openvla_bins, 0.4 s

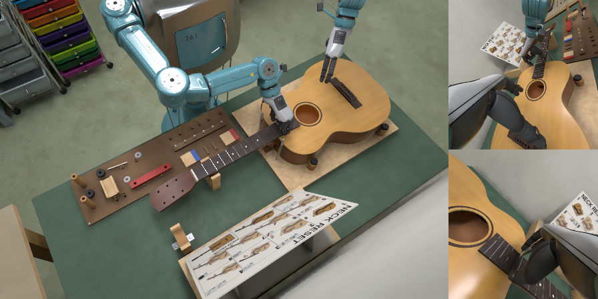R 190 -82 1103, 1 48 88, 53 74 -41, 34, tips 14 13 124, 15 79 125, 7 45 62. L 349 -287 1107, 0 44 90, 23 -87 43, 96, tips 15 12 123, 21 -106 124, 4 -106 125. Base. Camera 1089, 0 -45 -89

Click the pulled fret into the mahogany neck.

129 131 132 129 128 129 52 128 128 128 128 128 128 128 128 128 128 128 128 128 128 128 255 128 128 128 128 128 128 128 128 128 128 128 128
